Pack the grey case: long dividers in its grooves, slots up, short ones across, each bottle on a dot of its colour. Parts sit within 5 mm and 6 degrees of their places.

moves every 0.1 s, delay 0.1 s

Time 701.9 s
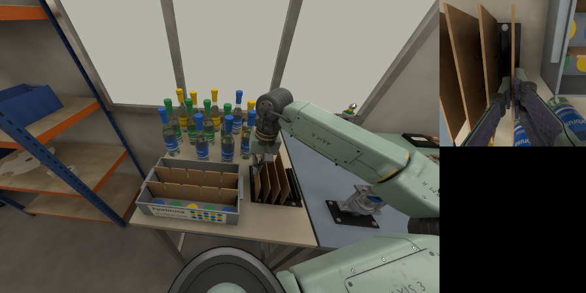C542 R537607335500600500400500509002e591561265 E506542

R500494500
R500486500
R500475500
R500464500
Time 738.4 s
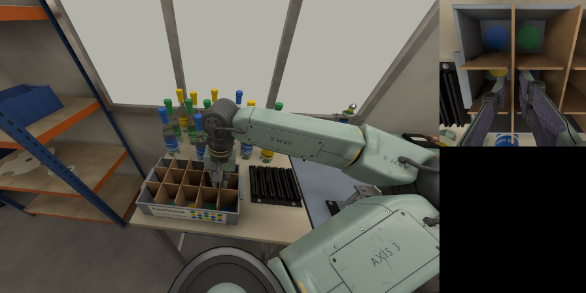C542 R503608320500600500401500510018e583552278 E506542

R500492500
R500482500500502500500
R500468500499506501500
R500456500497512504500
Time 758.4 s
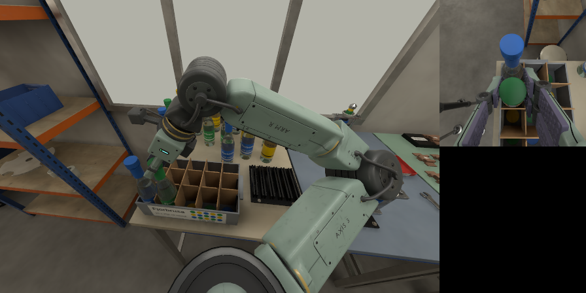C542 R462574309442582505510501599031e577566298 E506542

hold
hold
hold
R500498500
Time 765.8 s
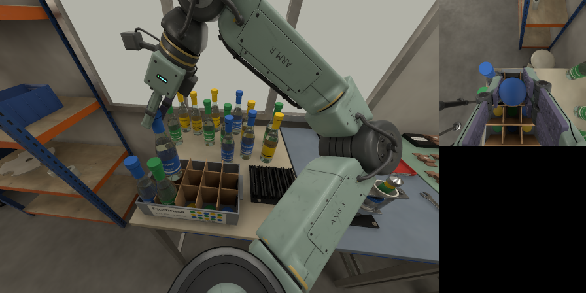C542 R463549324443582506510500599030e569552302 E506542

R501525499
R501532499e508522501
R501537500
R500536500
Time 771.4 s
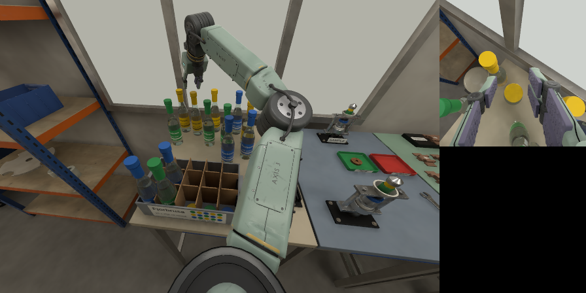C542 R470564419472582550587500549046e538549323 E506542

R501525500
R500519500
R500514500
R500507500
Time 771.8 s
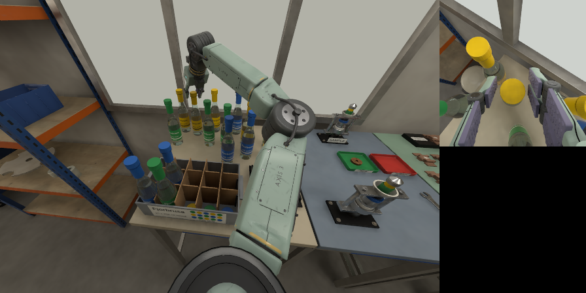C542 R470574419472582550587500549046e542554323 E506542

hold
hold
R500500500500500500460
R500500500500500500460
R500500500500500500460
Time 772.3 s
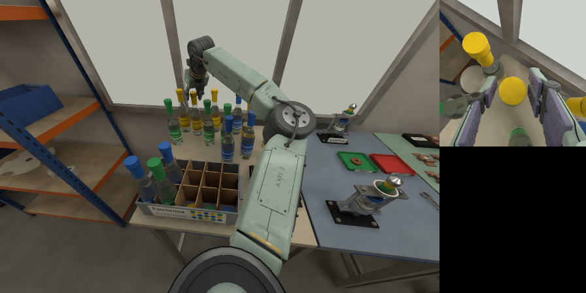C542 R470576419472582550587500549046e543555323 E506542

R500500500500500500460
R500500500500500500464
hold
hold
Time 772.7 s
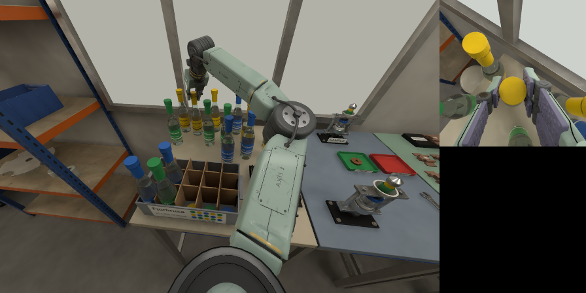C542 R470576419472582550587500549030e543555323 E506542

hold
R500496500
R500490500
R499477497
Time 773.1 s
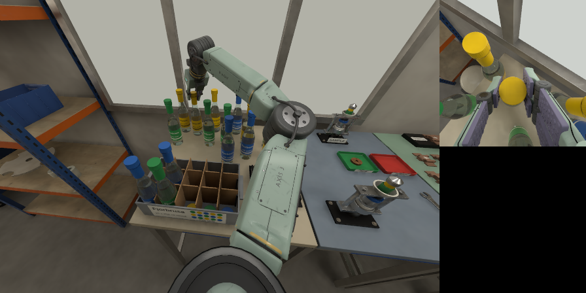C542 R470576419472582550587500549029e543555323 E506542

R497463492501499500500
R494458480501495500500
R490462466501489500500
R488469455500485500500
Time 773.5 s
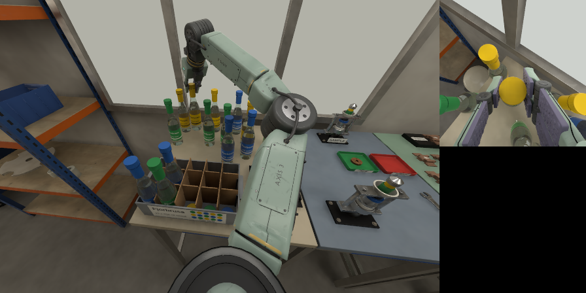C542 R469564416471582549586500551029e541549322 E506542

R486473450500484500500e514501493
R485475448500484500500e512506496
R485478447500483500500e511505496
R486480446500483500500e510501494
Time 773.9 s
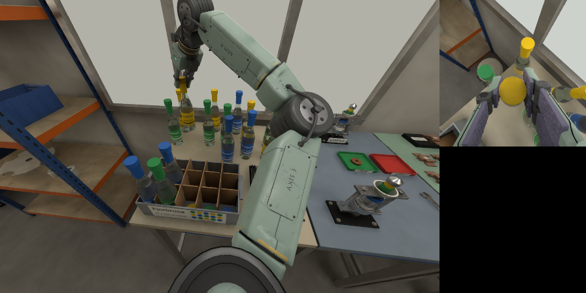C542 R464553396461582542573499568029e546548318 E506542

R485483445500483500500
R484488444500483500500
R484492443499483500500
R485495442499484500500
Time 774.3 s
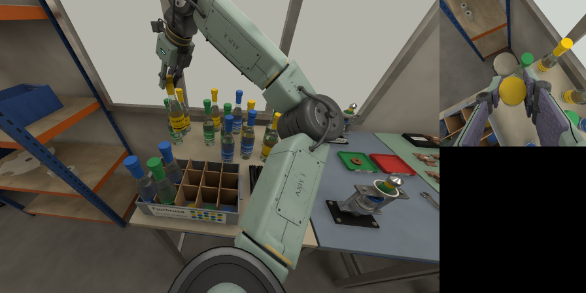C542 R458546374453582532555499584029e550548316 E506542

R485497442500485501500
R485499441500485500500
R487500442499484500500
R489501446499483500500
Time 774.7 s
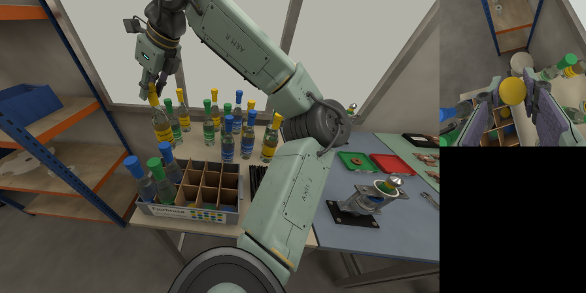C542 R452545350446582521536499593029e553549314 E506542

R492504449500483500500e500512506
R495505460500487500500
R497506472499491500500
R498505485499495500500
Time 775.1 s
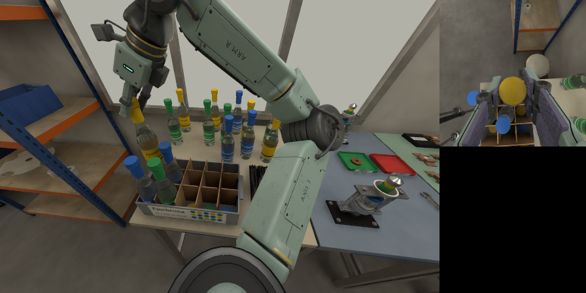C542 R448546330444582509515499599029e553552316 E506542

R499502494
hold
hold
hold
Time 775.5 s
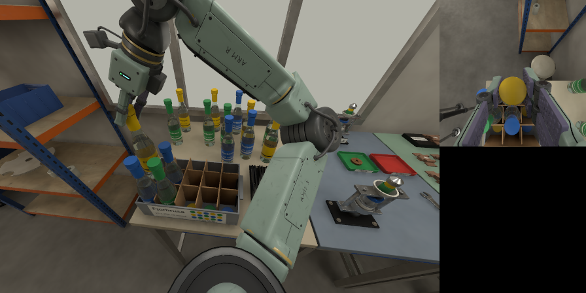C542 R448548326443582506510500599029e553554317 E506542

R501502499
R502506499
R502512499
R502517500
R501526500
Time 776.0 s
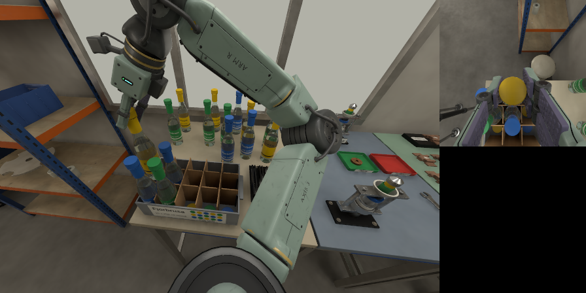C542 R448550325443582506511500599029e554555317 E506542

R500532500500500500500
R500537500
R501535500
R501529499
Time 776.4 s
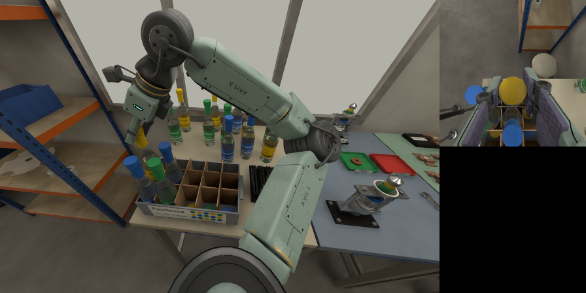C542 R448563326443582507511499599029e558563316 E506542

R501521499
R501515499
R501509500
R500504500
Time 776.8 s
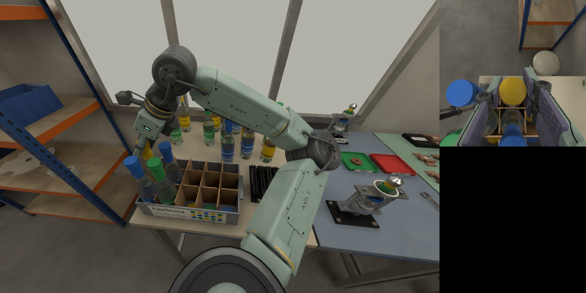C542 R448574325443582506511500599029e561570316 E506542

hold
hold
R500499500
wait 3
R500500500500500500516
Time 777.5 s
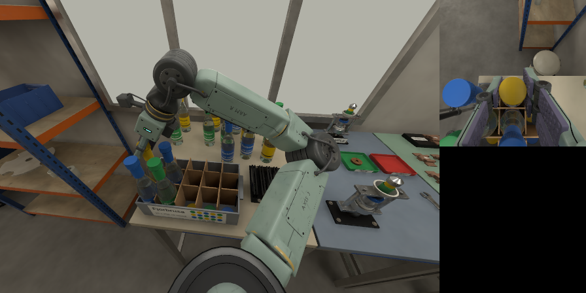C542 R448575325443582506511500599029e561570316 E506542

hold
hold
hold
hold
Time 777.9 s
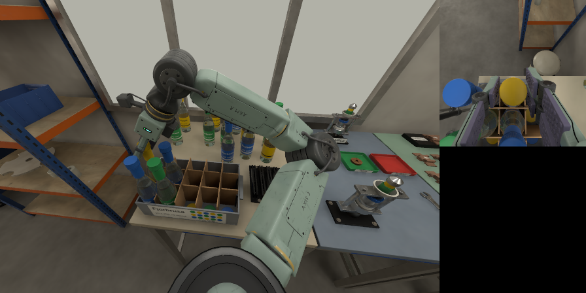C542 R448575326443582506511500599041e561570316 E506542

hold
R500498500
R500494500
R500485500
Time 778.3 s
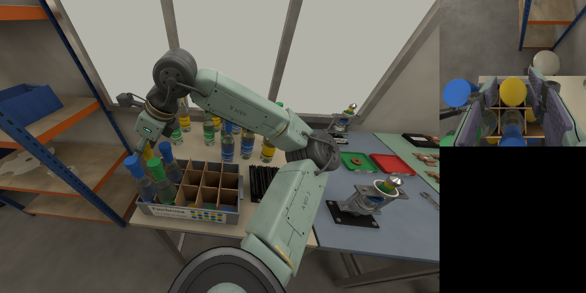C542 R448574326443582506511500599046e561570316 E506542

R500473500
R500466503
R500470510500502500500
R499479522500505500500
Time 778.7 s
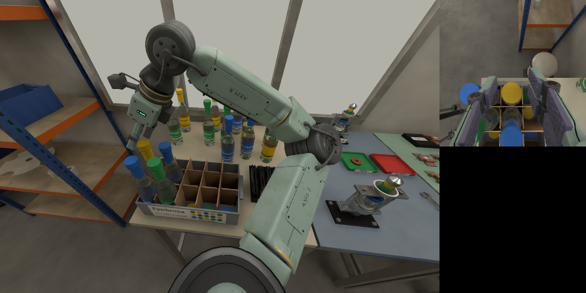C542 R448563326443582506511500599046e559564316 E506542

R499489537500509500500
R499497548500511500500
R498500552501512500500
R498500555501513500500
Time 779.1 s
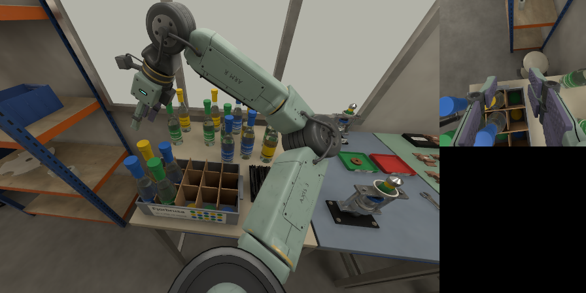C542 R448559342444582513523500597046e556559317 E506542

R498500555501513500500
R499500555500513501500
R499500554500513501500e484497509
R499500556501513500500
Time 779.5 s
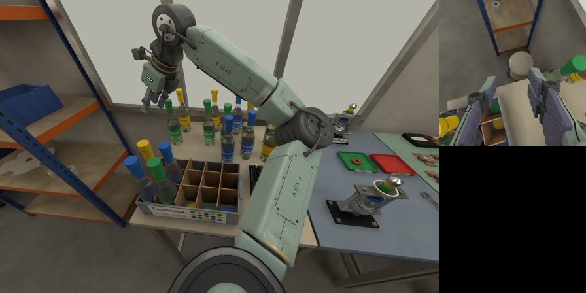C542 R447559365447582522540501592046e551556319 E506542

R498500554501513500500
R498500552501513500500
R499500549501512500500
R499500541501510500500
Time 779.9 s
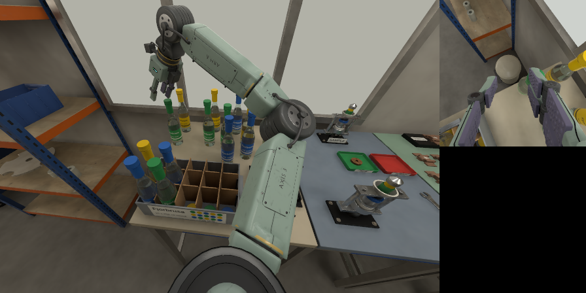C542 R446559387452582531555501583046e542554323 E506542

R499500529501507500500
R499500517501504500500
R500500507501502500500
R500500502
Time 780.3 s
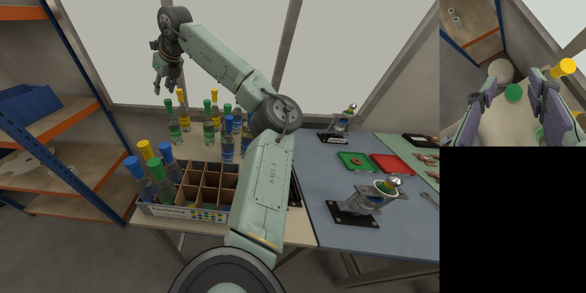C542 R446559397455582535562500578046e535552325 E506542

hold
hold
R500505500
R500511500
R500521500
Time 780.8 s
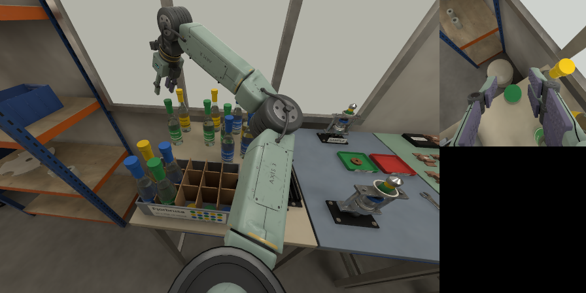C542 R446560397455582536563500578046e535552325 E506542

R500527501
R499529500
R499526500
R500520500
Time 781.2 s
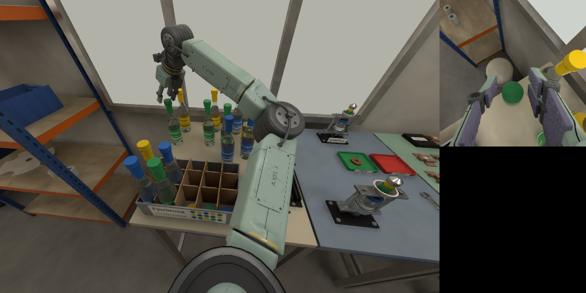C542 R445570398455582536563500578046e538557326 E506542

R501514500
R500507500
hold
hold
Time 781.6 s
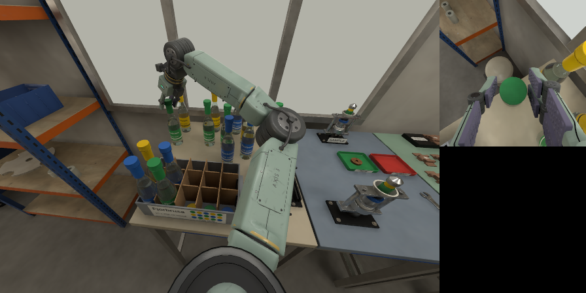C542 R445576398455582536563500578046e540560326 E506542

R500500499500500500460
R500500500500500500460
R500500500500500500460
R500500500500500500461
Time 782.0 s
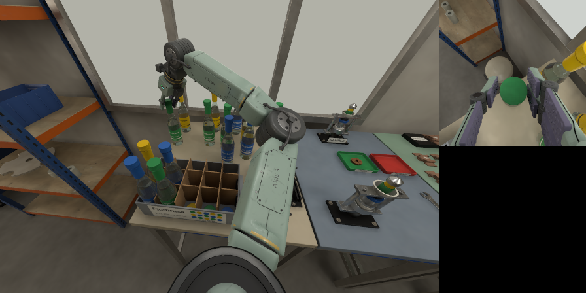C542 R445576398455582536563500578038e540560326 E506542

hold
hold
hold
hold
